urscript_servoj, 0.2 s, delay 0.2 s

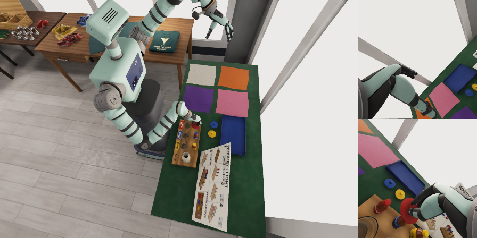R joints 29 25 -39 112 42 -109 87, 455 -108 174, 3 -1 -100, 100 -3 3, 6, tips 14 28 104, 17 47 105, 3 47 105. L joints 127 50 -80 76 130 -108 88, 508 92 660, 0 0 -100, -100 0 0, 81, tips 13 10 103, 18 -89 104, 3 -90 105. Torso joints 359. Base. Camera 515 -602 1129, -16 46 -87, 97 22 -6
servoj([0.5008, 0.4363, -0.6799, 1.9524, 0.7284, -1.8960, 1.5192]) # right
rq_move(235) # right
set_thumb([0.014, 0.028, 0.104]) # right
set_index([0.017, 0.047, 0.105]) # right
set_middle([0.003, 0.047, 0.105]) # right
servoj([2.2208, 0.8811, -1.3949, 1.3192, 2.2650, -1.8769, 1.5301]) # left
rq_move(0) # left
set_thumb([0.013, 0.010, 0.103]) # left
set_index([0.018, -0.089, 0.104]) # left
set_middle([0.003, -0.090, 0.105]) # left
set_torso([0.359])
set_base([0.000, 0.000, 0.0000])

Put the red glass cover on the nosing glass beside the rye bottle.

servoj([0.4498, 0.4356, -0.7776, 2.1126, 0.7292, -1.9126, 1.4741]) # right
rq_move(255) # right
set_thumb([0.014, 0.039, 0.101]) # right
set_index([0.017, 0.042, 0.103]) # right
set_middle([0.004, 0.041, 0.103]) # right
servoj([2.2205, 0.8804, -1.3948, 1.3179, 2.2644, -1.8767, 1.5293]) # left
set_base([0.000, 0.000, -0.0002])
